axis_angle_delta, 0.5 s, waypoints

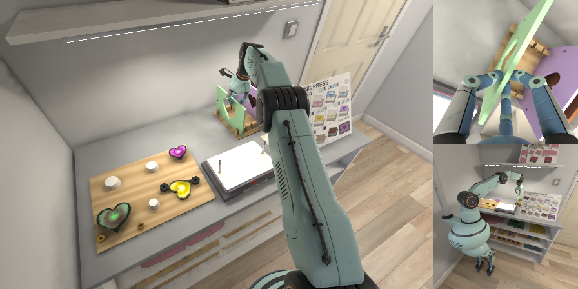R 717 -259 1024, 31 2 -95, 7 -100 0, 11, tips 0 -14 148, 11 7 148, -11 7 147. Base. Head -27 46. Camera 41 174 1561, 62 -31 -72, -45 -89 0

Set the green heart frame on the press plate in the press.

position: 0.0 0.0 0.0; rotation: -0.31 -0.60 -0.74 0.7; gripper: 2.7; thumb: 0.0 2.9 -1.8; index: -3.3 -2.1 -2.9; middle: 3.3 -2.0 -2.8
base: 0.0 0.0 0.0
head: 0.0 0.1
